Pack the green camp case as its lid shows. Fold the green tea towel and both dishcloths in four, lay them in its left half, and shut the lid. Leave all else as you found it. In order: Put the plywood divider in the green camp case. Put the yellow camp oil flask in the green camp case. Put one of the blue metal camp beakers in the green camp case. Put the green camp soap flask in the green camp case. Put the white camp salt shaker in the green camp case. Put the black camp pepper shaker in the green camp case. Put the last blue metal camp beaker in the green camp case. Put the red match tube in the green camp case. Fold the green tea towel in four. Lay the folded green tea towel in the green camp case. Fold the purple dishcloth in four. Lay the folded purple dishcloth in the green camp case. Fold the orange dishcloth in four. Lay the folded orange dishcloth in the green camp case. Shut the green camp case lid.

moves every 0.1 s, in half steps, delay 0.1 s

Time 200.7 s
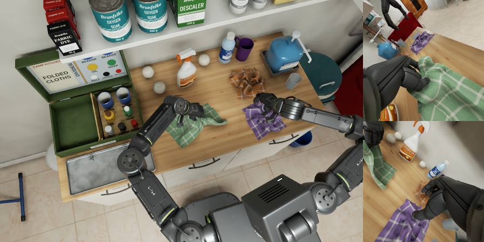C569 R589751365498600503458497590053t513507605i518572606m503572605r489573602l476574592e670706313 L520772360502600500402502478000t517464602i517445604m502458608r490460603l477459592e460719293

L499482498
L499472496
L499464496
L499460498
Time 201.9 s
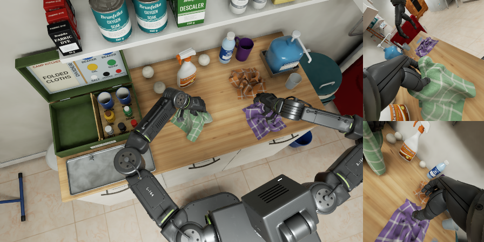C569 R589751364498600503458497590053t513507605i518572606m503572605r489573602l476574592e670706313 L520756360502600500402502478000t517464602i517445604m502458608r490460603l477459592e459712293

hold
hold
L499500496501498502500
hold
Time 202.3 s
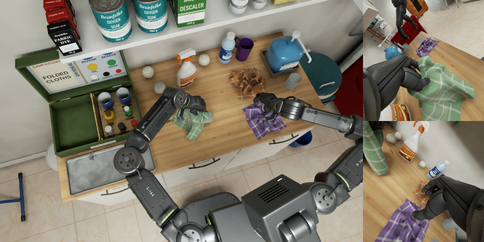C569 R589751365498600503458497590053t513507605i518572606m503572605r489573602l476574592e670706313 L520755360502600500402502478000t517464602i517445604m502458608r490460603l477459592e459710293

hold
L499498498
hold
hold
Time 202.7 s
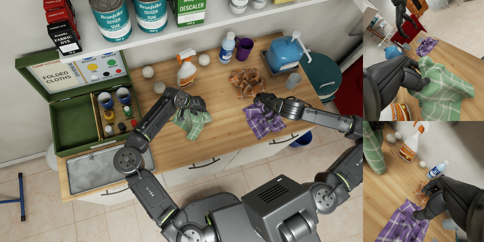C569 R589751364498600503458497590053t513507605i518572606m503572605r489573602l476574592e670706313 L520755360501600500403501478000t517464602i517445604m502458608r490460603l477459592e459710293

hold
hold
hold
hold
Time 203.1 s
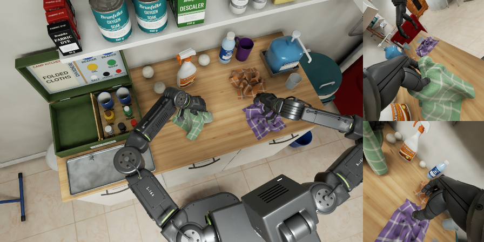C569 R589751365498600503458497590053t513507605i518572606m503572605r489573602l476574592e670706313 L520755360501600500403501478000t517464602i517445604m502458608r490460603l477459592e459710293

hold
hold
hold
hold
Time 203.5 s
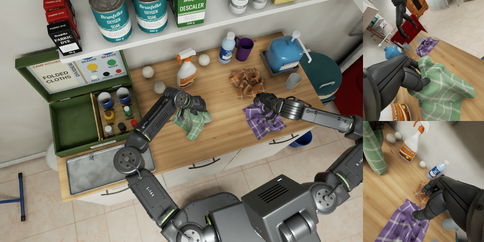C569 R589751365498600503458497590053t513507605i518572606m503572605r489573602l476574592e670706313 L520755360501600500403501478000t517464602i517445604m502458608r490460603l477459592e459710293

hold
hold
hold
L499486496
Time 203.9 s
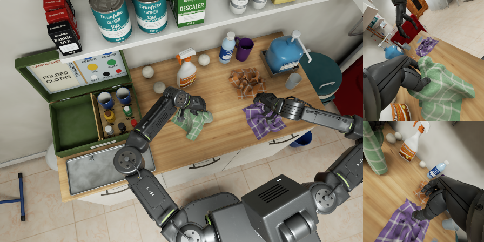C569 R589751365498600503458497590053t513507605i518572606m503572605r489573602l476574592e670706313 L520755360501600500403501478000t517464602i517445604m502458608r490460603l477459592e459710293

L499472496
L499456496
L499446496
L499440496
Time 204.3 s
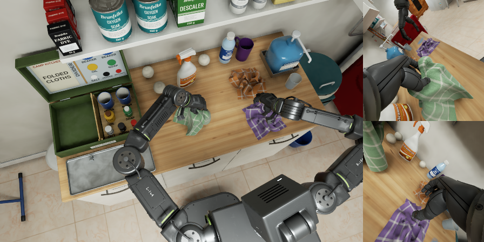C569 R589751365498600503458497590053t513507605i518572606m503572605r489573602l476574592e670706313 L520750360501600500403501478000t517464602i517445604m502458608r490460603l477459592e459709293

L499438496499502498500
L497438499
L499440498
L499444496e508468504
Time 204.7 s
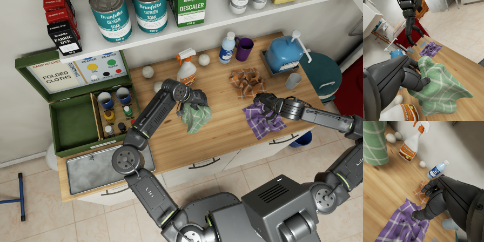C569 R589751365498600503458497590053t513507605i518572606m503572605r489573602l476574592e670706313 L520740360502600500402502478000t517464602i517445604m502458608r490460603l477459592e459704293

L499448496
L499460496
L499472496
L499484498
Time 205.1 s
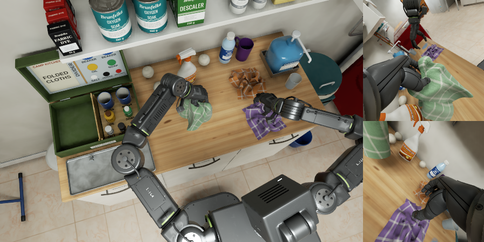C569 R589751364498600503458497590053t513507605i518572606m503572605r489573602l476574592e670706313 L520732360502600500402502479000t517464602i517445604m502458608r490460603l477459592e460700293

hold
hold
L499498496
hold
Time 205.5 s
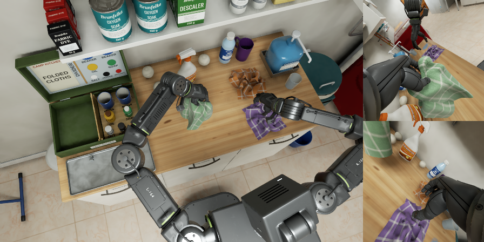C569 R589751365498600503458497590053t513507605i518572606m503572605r489573602l476574592e670706313 L520730360502600500402502479000t517464602i517445604m502458608r490460603l477459592e460699294

hold
hold
hold
hold
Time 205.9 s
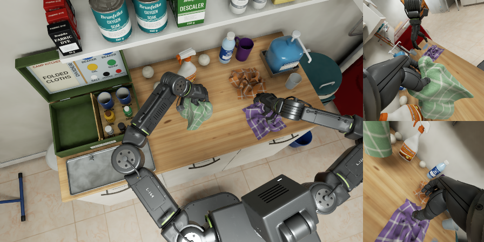C569 R589751364498600503458497590053t513507605i518572606m503572605r489573602l476574592e670706313 L520730360502600500402502479000t517464602i517445604m502458608r490460603l477459592e460699294

hold
hold
hold
hold
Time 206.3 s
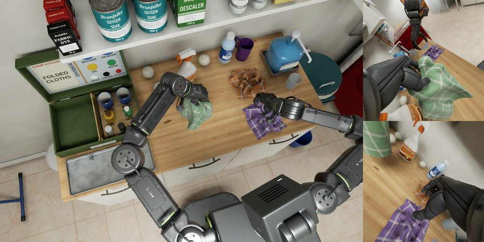C569 R589751365498600503458497590053t513507605i518572606m503572605r489573602l476574592e670706313 L520730360502600500402502479000t517464602i517445604m502458608r490460603l477459592e460699294

hold
hold
hold
hold
